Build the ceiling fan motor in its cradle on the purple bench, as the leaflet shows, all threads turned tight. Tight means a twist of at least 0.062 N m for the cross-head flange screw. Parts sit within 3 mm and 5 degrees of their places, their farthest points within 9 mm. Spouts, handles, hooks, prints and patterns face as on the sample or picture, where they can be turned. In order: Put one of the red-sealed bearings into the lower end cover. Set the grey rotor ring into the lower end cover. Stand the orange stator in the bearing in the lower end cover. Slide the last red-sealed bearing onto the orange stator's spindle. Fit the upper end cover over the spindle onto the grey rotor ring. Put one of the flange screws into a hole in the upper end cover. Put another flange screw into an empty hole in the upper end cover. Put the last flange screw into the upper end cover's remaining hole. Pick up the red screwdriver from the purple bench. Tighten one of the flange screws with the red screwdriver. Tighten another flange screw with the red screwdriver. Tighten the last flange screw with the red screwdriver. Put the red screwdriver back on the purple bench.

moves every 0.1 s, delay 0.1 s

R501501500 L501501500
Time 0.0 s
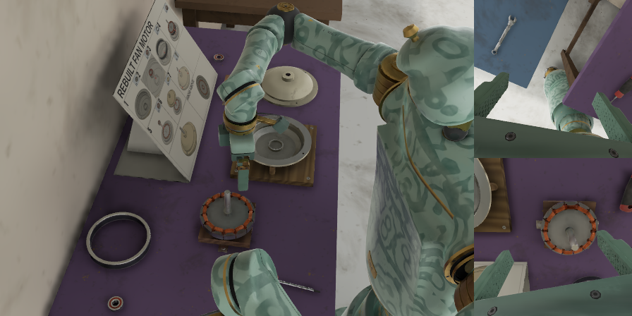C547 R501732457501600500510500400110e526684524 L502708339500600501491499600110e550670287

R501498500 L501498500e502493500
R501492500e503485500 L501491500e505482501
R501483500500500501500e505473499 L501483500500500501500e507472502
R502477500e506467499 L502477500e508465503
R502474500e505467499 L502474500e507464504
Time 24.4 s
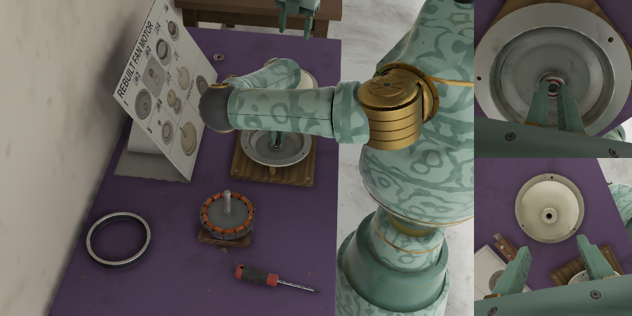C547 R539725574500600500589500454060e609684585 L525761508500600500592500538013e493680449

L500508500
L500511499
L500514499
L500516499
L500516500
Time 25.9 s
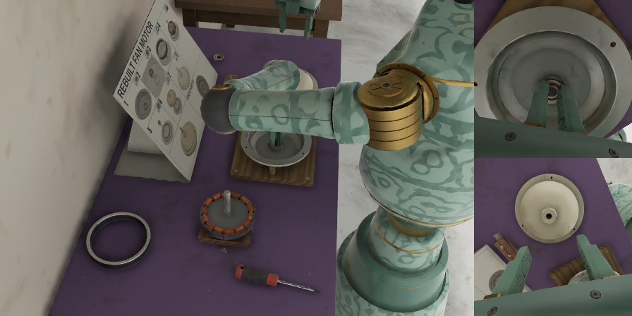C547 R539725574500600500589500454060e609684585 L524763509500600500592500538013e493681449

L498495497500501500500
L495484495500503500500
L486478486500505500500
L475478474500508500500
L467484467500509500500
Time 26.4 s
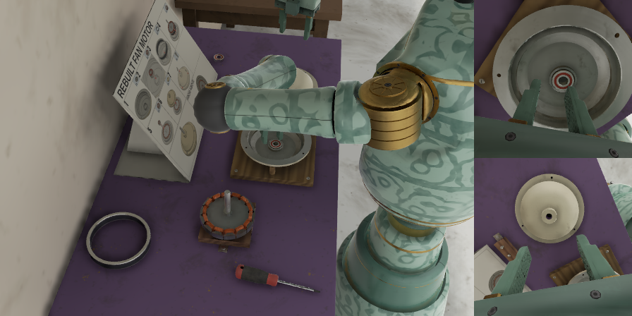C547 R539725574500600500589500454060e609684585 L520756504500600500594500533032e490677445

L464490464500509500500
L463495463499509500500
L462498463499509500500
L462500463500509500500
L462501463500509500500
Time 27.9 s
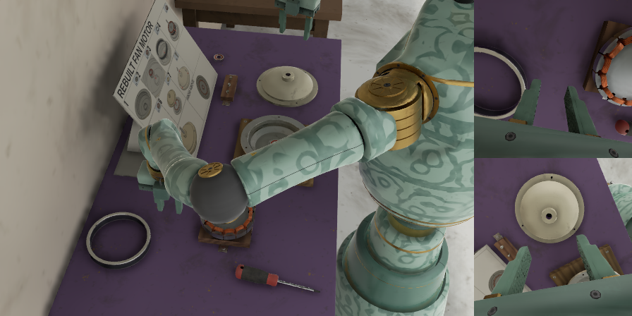C547 R539725574500600500589500454060e609684585 L459752442500600500598500480032e493668386

L470510470500508501500
L478512479500506501500
L488510488
L496505496500501501500e499498501
hold
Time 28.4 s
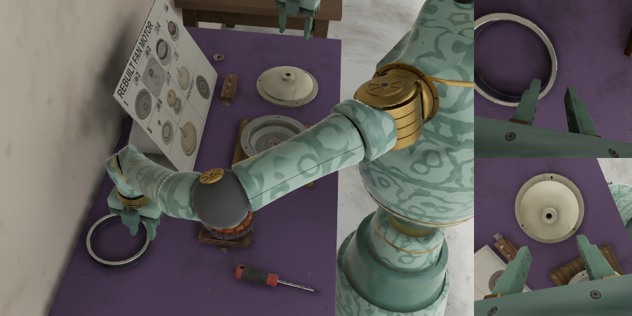C547 R539725574500600500589500454060e609684585 L447756430500600500596500471032e494670385

hold
hold
hold
L501508501
L501516501
R500501500 L501521500
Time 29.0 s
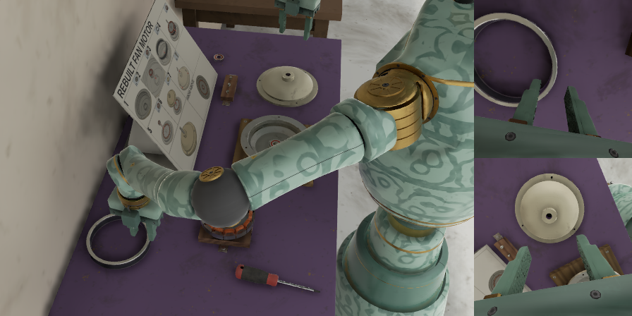C547 R539725574500600500589500454060e609684585 L447758430500600500595500470032e493669385

L500523500
L500520500
L501516500
L501509499
hold
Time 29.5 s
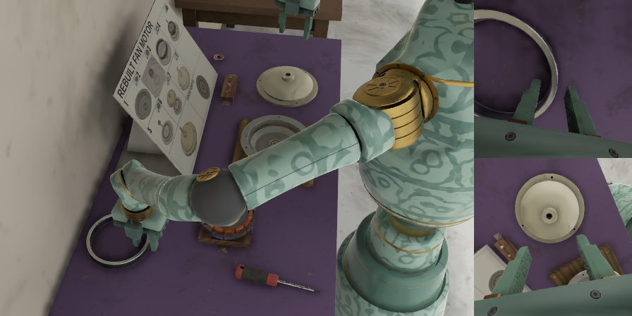C547 R539725574500600500589500454060e609684585 L447768430500600500595500470032e493674389

hold
hold
hold
L500501500500501500468
hold
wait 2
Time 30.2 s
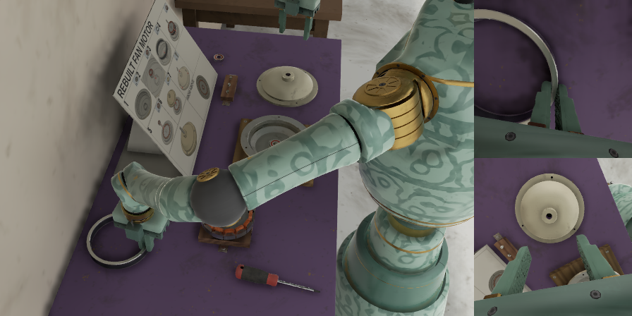C547 R539725574500600500589500454060e609684585 L447769430500600500595500470008e493675389

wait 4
R494505490499494500460 L500489500500502500500
R487510479497488499460 L500477500500504500500
R480514469496482499460 L500463502500506500500
R475518461495477500489 L502452502500509501500
R473521458495475501500 L506448505501510501500
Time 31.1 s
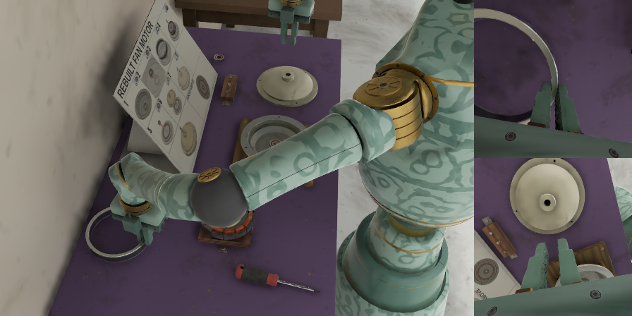C547 R534729566502600496595497469014e603687581 L447760430501600499593499464008e493671386

R473521458494474501500 L512449509501510500500
R473523458494475501500e471518466 L520455515500511500500
R474524461494476502500e473517464 L527462520500511501500
R480524469495480502500 L534472525501511501500
R488520480497485503500 L540481528501510500500
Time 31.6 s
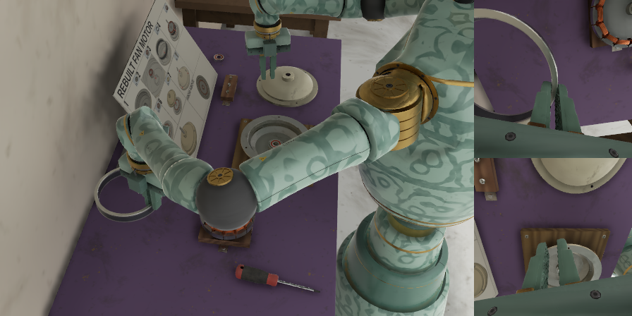C547 R519741543505599486599497517013e587696564 L456734436500600499584500446008e496662379

R495512491498492502500 L544491530501511499500e496495506
R499505498 L544498531501511500500
L544503531501511500500
L544506530501511500500
L544507530501511500500
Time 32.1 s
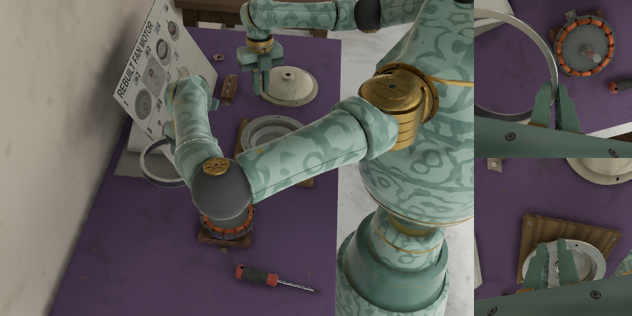C547 R516746538506598483595500530013e584698558 L478730453500600499572499430008e493661384

L543507530501510500500
L544507530501511500500
L544507529501511500500
L542507529501510500500e491504540
L542508529501510500500e493505544
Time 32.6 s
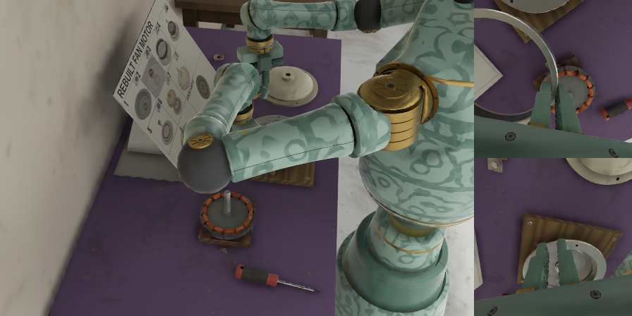C547 R516746538506598483595500530013e584699558 L499734468500600499558499418008e487665400

L542510529501511500500e496508545
L541513528501511500500
L539518526501511500500
L535523524501510500500
L524525517502508500500
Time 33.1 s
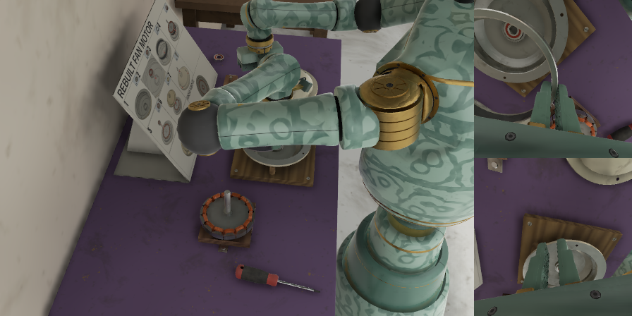C547 R516746538506598483595500530013e584698558 L523742486500600499538499408008e485671427

L513523509502506500500
L505513503
hold
hold
hold
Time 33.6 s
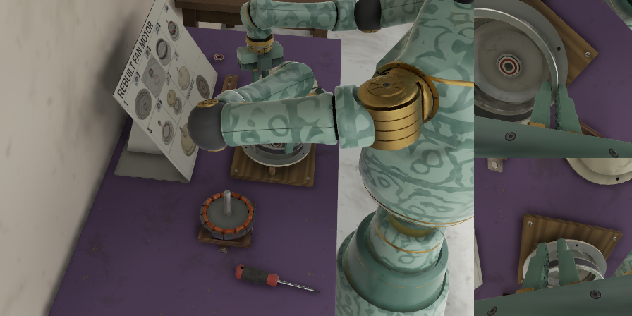C547 R516746538505598483595500530013e584698558 L530751491500600499530499405008e488678435

hold
hold
L500500500
L499500500
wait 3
R503502492 L500504501502500501500
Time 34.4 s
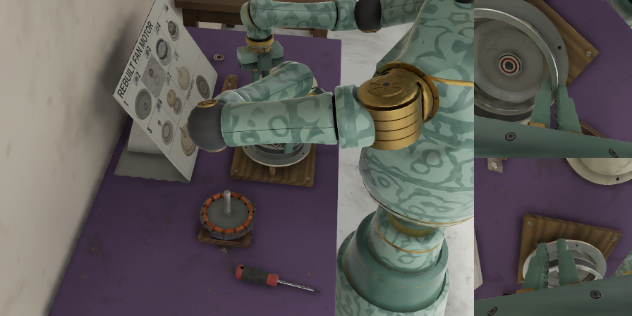C547 R516746538505598483595500530013e584698558 L530751491500600499530499405008e488678434

R505503484 L500508501503500501500
R506504479 L500510500503500501500
R507504478 L500509500503500501500
R507505478 L500508501
R506507480 L500506500501500501500
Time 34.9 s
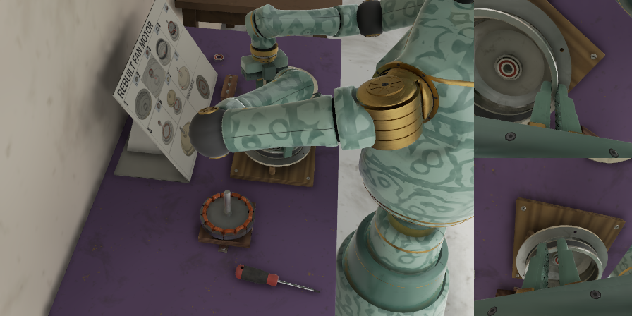C547 R519747528505598483595500530013e585701557 L529755491499600503530503405008e489682433

R504509486 L501504500
R503510492
R501512497
R500512499
R500508500
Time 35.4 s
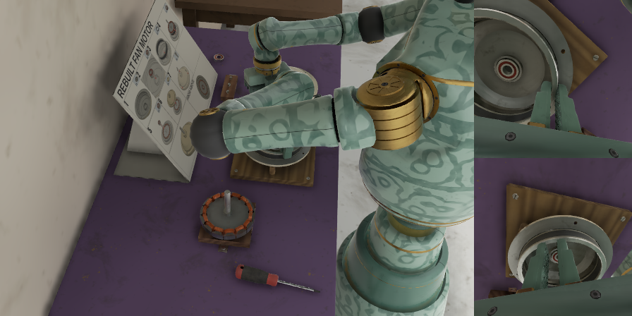C547 R520752523506598483595500530013e586704554 L529756492498600503530503405008e489682433

hold
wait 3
R501504500 L500501499
R501507500
R500509500 L500504499
R500511500 L500507499
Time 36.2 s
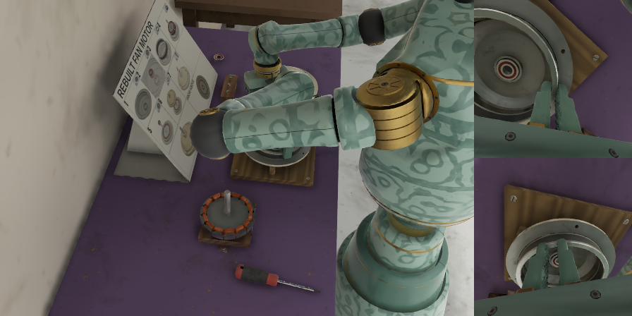C547 R521754523505598483595500530013e586705554 L529756492498600503530503405008e489682433

R500512500 L500510499
R500514500 L500512499
R500515500 L500513499
R501514500 L500512499
R501514500 L500511499
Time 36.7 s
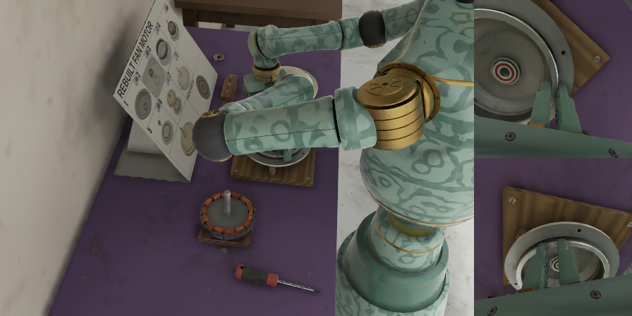C547 R520757523505598483595500530013e586706552 L529759492498600502530503405008e490684433

hold
hold
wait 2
R501509500 L500506499
R501505500 L500502499
R501504500 L500501499
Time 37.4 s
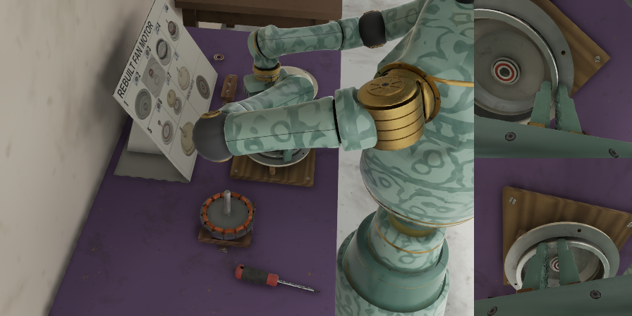C547 R520757523505598483595500530013e586706552 L529759492498600503530503405008e490684433

hold
hold
R503494501500503501500 L500502499500501500532
R506484504500507501500 L500500499
R511474510499512501500e512496519 L499492498500500500500
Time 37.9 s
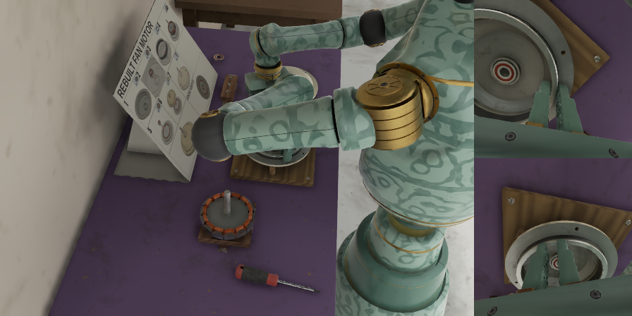C547 R521756523505598483596500528013e587706554 L529759491498600502530503405010e490684433

R517470514497516501500 L497484496
R522469518496518501500 L488478487500499500500
R524470520496518501500 L479477476499498500500
R524471520496518501500 L473479468499498499500
R524471520496518500500 L470481465499498499500
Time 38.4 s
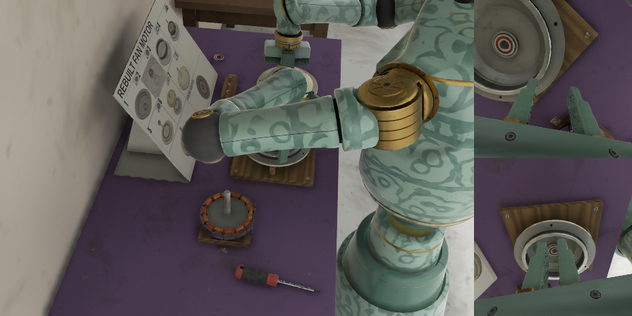C547 R531738533495597478600504496013e598702568 L523748484499600502532502405040e486677425

R524472520495518500500 L469483465499498500500
R525473521494518500500 L469485465499498500500
R526474522494518499500 L469486464499498500500
R525476521494517499500e533485517 L469487464499498500500
R521486518495514499500 L468489464499498499500
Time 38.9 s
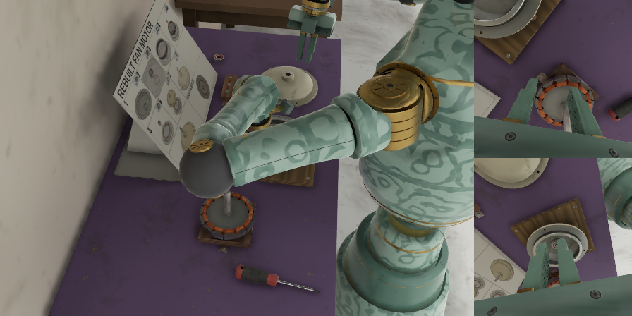C547 R544723545486595473593503462013e614694583 L506738464499600501535501406040e488667397

R516496513497510500500 L469492465499498500500
R508501507498505500500 L475499472499498500500
L483505482
R500501501 L491506491
hold
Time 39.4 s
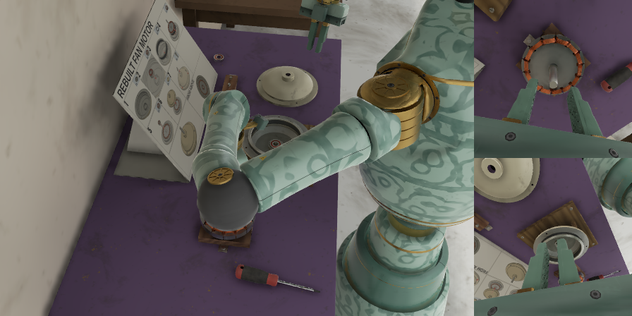C547 R550720549483594470587500451013e624692586 L494736449501600500538500407040e496663379

hold
hold
hold
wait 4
L501502500
hold
